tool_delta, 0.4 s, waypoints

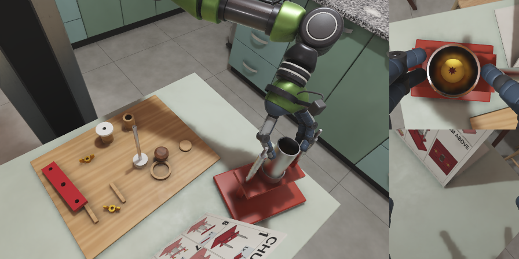R -302 468 -40, 62 77 -15, 3 -22 -97, 126, tips 0 -75 146, 12 74 147, -12 74 147. L 236 448 290, 22 85 -47, -93 3 -38, 56, tips 0 37 145, 12 -36 147, -12 -36 146. Base. Camera 677, 6 80 59, 100 -8 0

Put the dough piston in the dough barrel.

R500500500500500500500 L504513445500500500490t500492500i500508500m500508500 B500500500
